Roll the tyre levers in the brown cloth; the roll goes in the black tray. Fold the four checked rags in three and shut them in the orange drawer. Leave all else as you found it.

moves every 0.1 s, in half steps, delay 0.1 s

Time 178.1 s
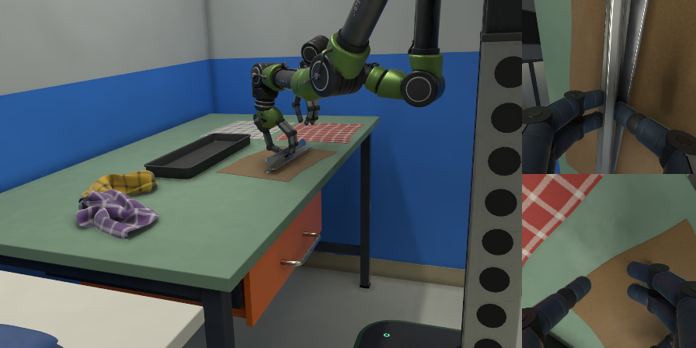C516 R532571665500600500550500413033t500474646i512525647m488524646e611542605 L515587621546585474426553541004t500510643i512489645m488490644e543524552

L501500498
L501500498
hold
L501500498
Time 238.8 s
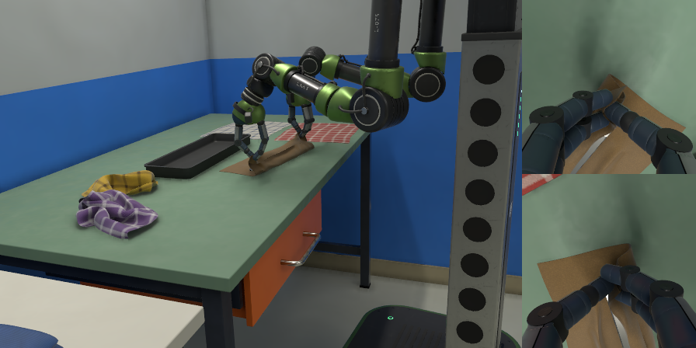C516 R528580658507600496571492430000t500496645i512501646m488510647e619542626 L489580592507600496401507509000t500505645i512495647m488494646e563542532

R484510509490500483500 L485510511490500483500
R485510511490500483500 L484510509490500483500
R487512510491500484500 L484512509491500484500
R487514510491500484500 L486514508491500484500
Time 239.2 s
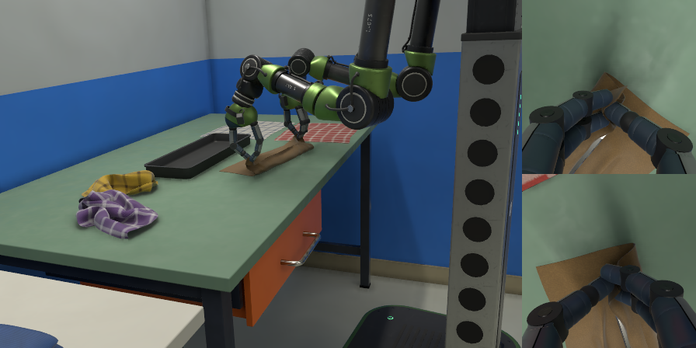C516 R526582660517598491570482431000t500496645i512501646m488510647e611541628 L487582594517598490402518508000t500505645i512495647m488494646e556541538

R488514507491500484500 L487516510489500485500
R488514507489500485500 L489514509490500487500
R490512506491500489500 L488512507491500489500
R492510507492500491500 L491510505494500490500
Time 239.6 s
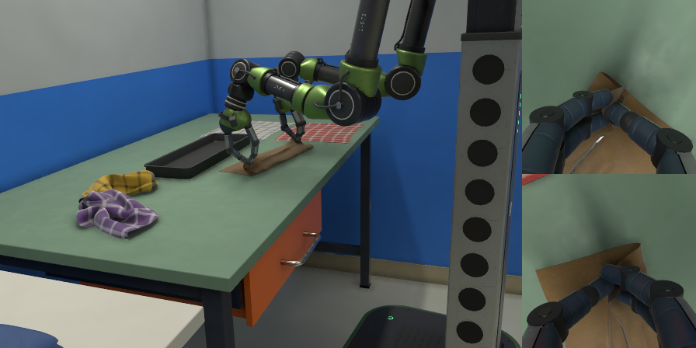C516 R524585661526595485568471433000t500496645i512501646m488510647e602540631 L484585596526595484404527507000t500505645i512495647m488495646e549539544

R496508505496500493500 L493506504495500491500
R497504502497500495500 L497504502m500521489
L498502501
hold
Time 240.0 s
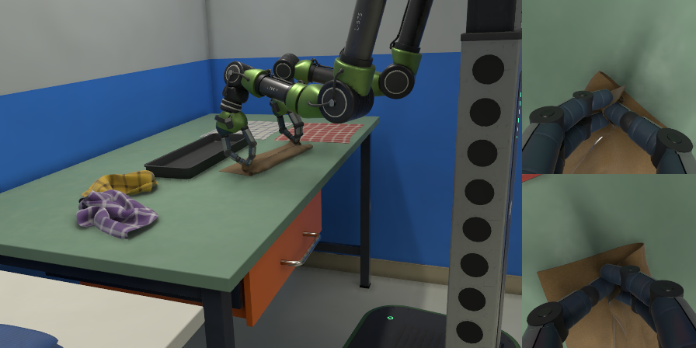C516 R523586662529594483567467433000t500496644i512501646m488510647e600539632 L483586596529594482405531506000t500505645i512495647m488494646e547539546

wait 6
Rt500514493i500491495m500487494 Lt500476485i500521489m500520489
Rt500505496i500500498m500494496 Lt500487492i500510494m500510494
Rt500491500i500512500m500504499 Lt500505499i500495499m500495499
Rt500483501i500515501m500510500 Lt500515501i500486500m500486500
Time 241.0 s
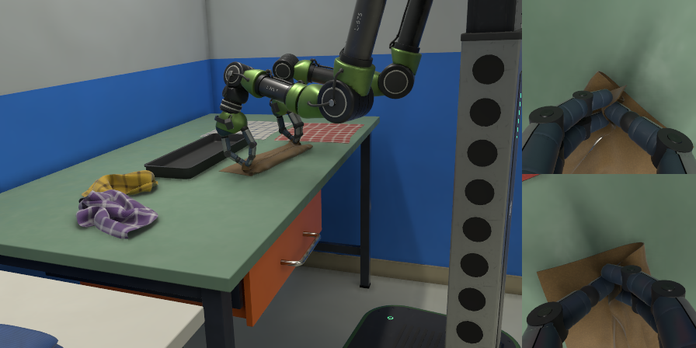C516 R523586662529594483567467433000t500496644i512503645m488510646e599539632 L483586596529594482405531506000t500505644i512494646m488494646e547539546

Rt500482502i500516502m500511501 Lt500517502i500485501m500485501
R502500499t500489501 Lm500489501
Rt500496500m500503500 Lt500505500i500495500m500496500
Lt500501500i500499500
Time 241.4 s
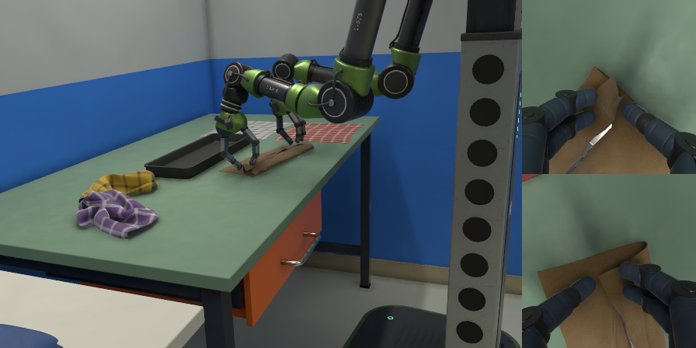C516 R523586662529594483567467433024t500478645i512519647m488520647e599539632 L483586596529594482405531506025t500522646i512480647m488480647e547539546

Rt500501500 Lt500499500
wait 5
R501496502t500494500i500506500m500505500 L500496500t500506500i500494500m500494500
R499494503t500489500i500511500m500510500 L499494498t500511500i500490500m500490500
R498488504 L495490499
R497484506 L492484498
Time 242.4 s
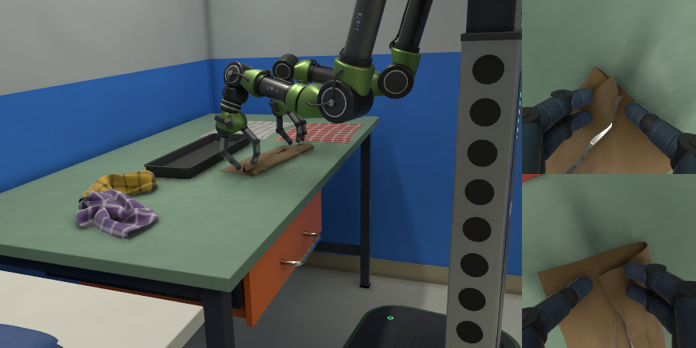C516 R523586662529594483567467433034t500474645i512525647m488525647e599539632 L483586596529594482405531506034t500526646i512475647m488475646e547539547

R494478510501500502500 L489478497501500502500
R493474511503500505500 L487474498505502504500
R493468511506498510500 L486470496508506509500
R494466510509498516500 L486468496513510513500
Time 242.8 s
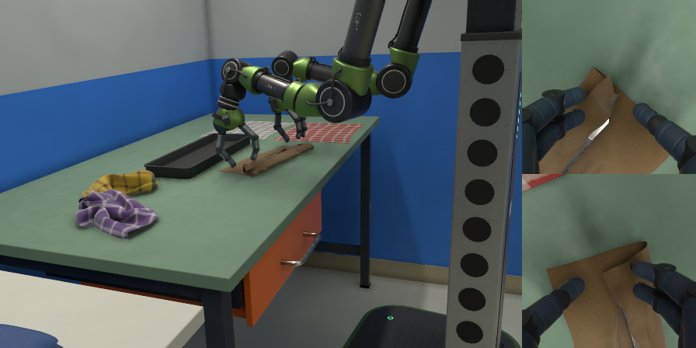C516 R522583664529594483567468433045t500468645i512531647m488530647e598539633 L481583596529594483405530507045t500532646i512470647m488470646e546538547

R497466511511496519500 L487466494514512515500
R497466511511496519500 L487468494515512517500
R498470508510496517500 L488472495512512516500
R497474506509498516500 L489476497511510515500
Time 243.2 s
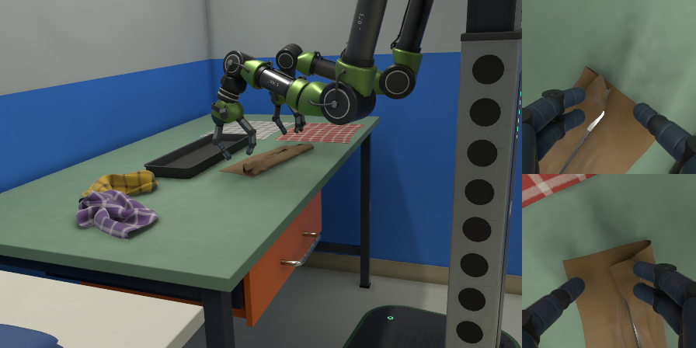C516 R520577666519598489571479433045t500468645i512531647m488530647e602540632 L478577596519598489403520515045t500532646i512470647m488470646e549540543

R499482505507498512500 L493482500509508511500
R499488503 L495488499
R501492502 L499494498
R500496500501500502500
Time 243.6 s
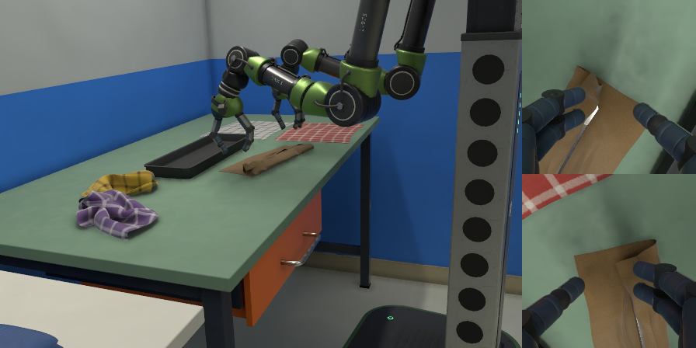C516 R520575667513599493573486433045t500468645i512531647m488530647e604540631 L477575596513599493403514520045t500532646i512470647m488470646e550540542

hold
hold
hold
R502498496501500502500 L505498501502502503500
R502500492503498505500 L508498505503504505500
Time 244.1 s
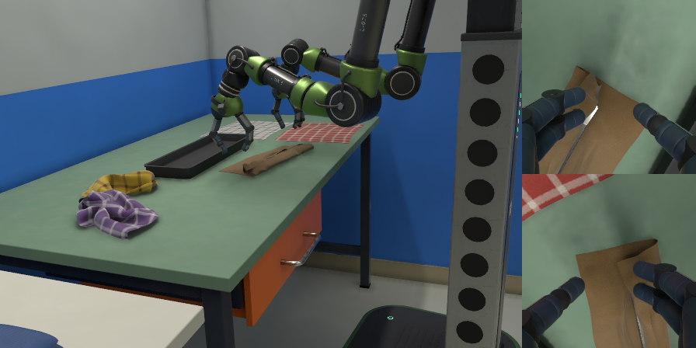C516 R520575667512599493573487433045t500468645i512531647m488530647e604540631 L477575595513599493403514520045t500532646i512470647m488470646e551540542

R502500483506498510500 L515500510506506510500
R500502472510498513500 L521500516508510514500
R501502462514498520500 L531502521512514521500
R500504453518496522500 L537502527515518526500
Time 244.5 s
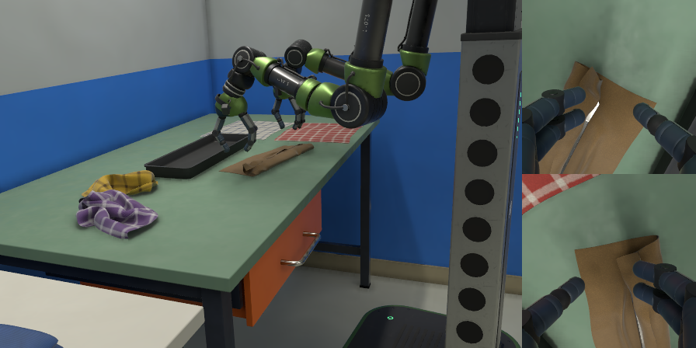C516 R519575664507600497574493433045t500468645i512531647m488530647e607541630 L479575597507600496403507525045t500532646i512470647m488470646e553541540

R499504447520496526500 L542504531515520530500
R498504445521496527500 L543504533515522530500
R497504444520496530500 L545504534517522532500
R497506444520496530500 L545506534514522531500
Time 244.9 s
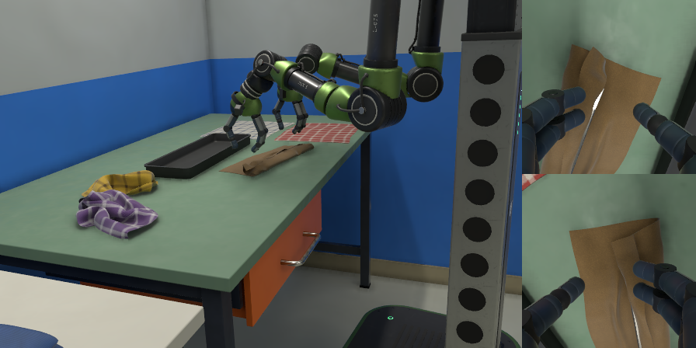C516 R519576657493599508575511435045t500468645i512531647m488530647e617542626 L485576603490599504407489535045t500532646i512470647m488470646e562542533

R497512444518494527500 L545512534513520530500
R496520446518496522500 L543518533511518526500
R495528456512496516500 L535526528508512518500
R494532466 L527530522
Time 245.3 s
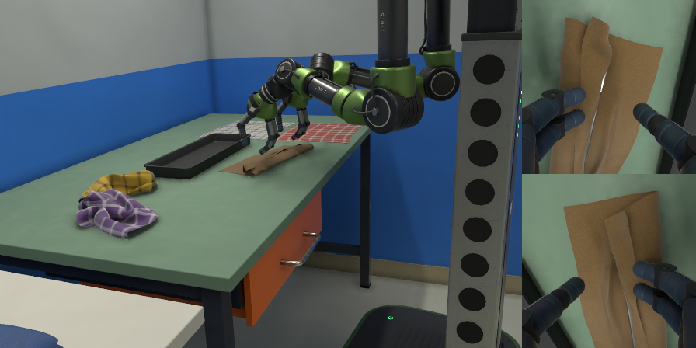C516 R517578648478596518574528439045t500468645i512531647m488530647e627541625 L491578609475596512415472544045t500532646i512470647m488470646e568541524

R496528477 L519528512
R498520485 L512520509
L508512505
hold
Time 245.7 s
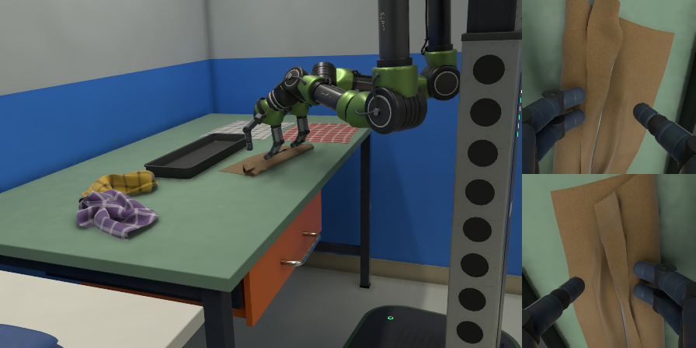C516 R516582644476595520574531440045t500468645i512531647m488530647e629541626 L494582611473595514416469545045t500532646i512470647m488470646e569541522

R501500497
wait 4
R503500501
hold
R500502500 L502500499
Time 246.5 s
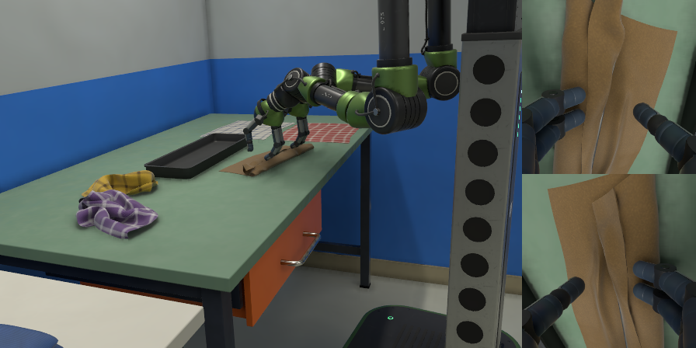C516 R516583644476595520574531440045t500468645i512531647m488530647e629541626 L494582611473595514416469545045t500532646i512470647m488470646e569541522

R500502500
R500502500
hold
hold
R502500499 L502498499
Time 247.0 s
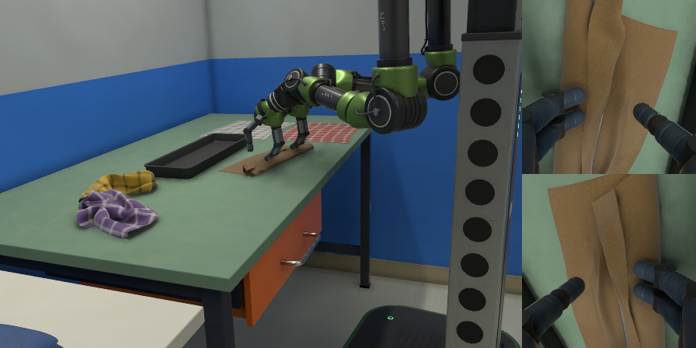C516 R516583644476595520574531440045t500468645i512531647m488530647e629541626 L494583611473595514416469545045t500532646i512470647m488470646e569541522

hold
R502500499
R502502499
hold
R502502499
R502502499
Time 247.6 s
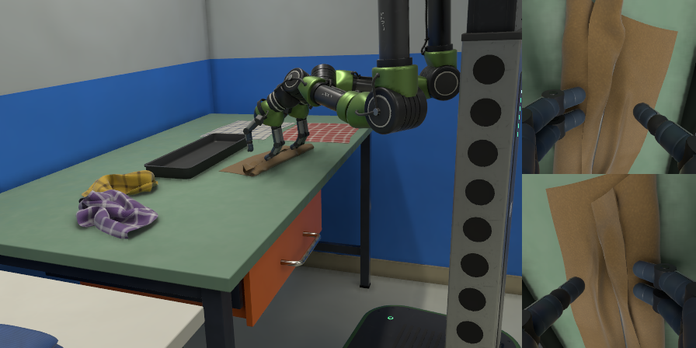C516 R516584644475595520574531440045t500468645i512531647m488530647e629541626 L494583611473595514416469545045t500532646i512470647m488470646e569541522

R502502499
R502502499
R502502499
R502504499
hold
R502498499m500501500
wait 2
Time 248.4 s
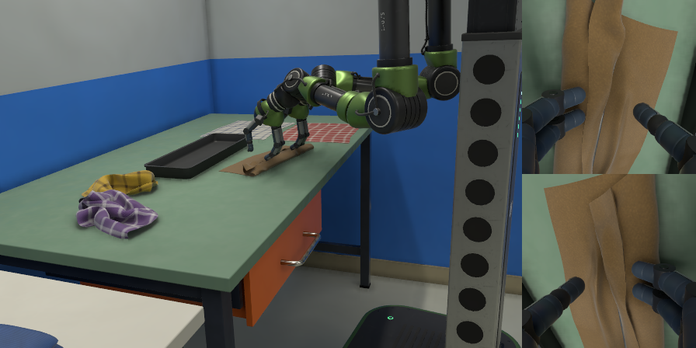C516 R516584644476595519574531440044t500468645i512530646m488530646e629541626 L494583611473595514416469545045t500532646i512470647m488470646e569541522

hold
Ri500501500
hold
Ri500501500
L502500499
Ri500501500
L502502499
hold
L502502499
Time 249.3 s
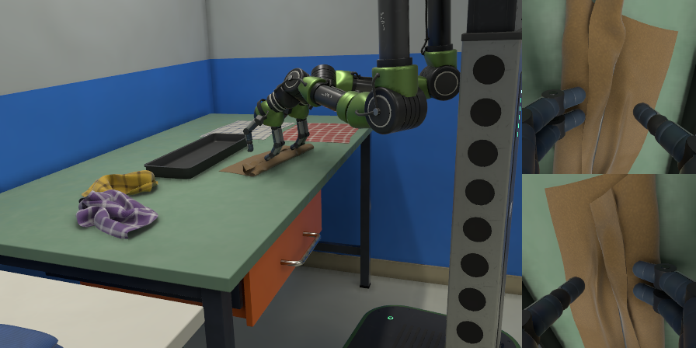C516 R516584644476595520574531440045t500468645i512531647m488530646e629541626 L494583611473595514416469545045t500532646i512470647m488470646e569541522

L502502499
L502502499
L502502499
L502502499
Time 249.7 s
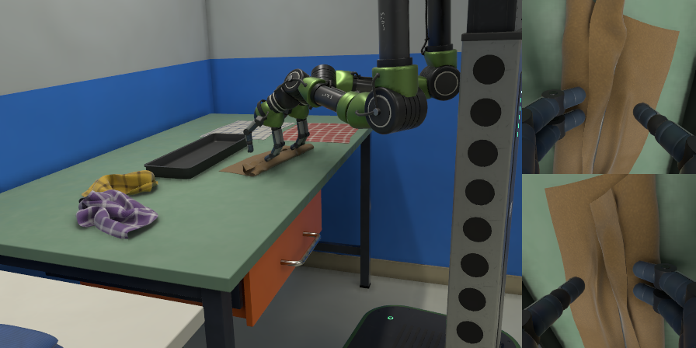C516 R516584644476595520574531440045t500468645i512531646m488530646e629541626 L494583611473595514416469545045t500532646i512470647m488470646e569541522

L502502499
L502502499
L502502499
L502502499
L502504499
hold
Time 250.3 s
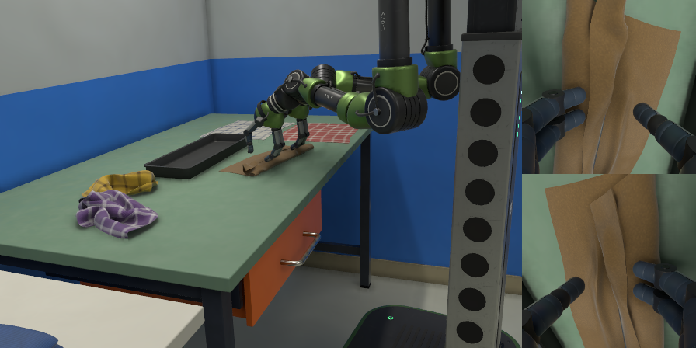C516 R516584644476595520574531440045t500468645i512531646m488530646e629541626 L494584611473595514416469545044t500532646i512470646m488470646e569541522

L502498499m500499501
Li500498501
Lm500498501
hold
L502500499
Lm500498500
Li500498500
L500500500
R501498502i500500501
R499498503 L496500500
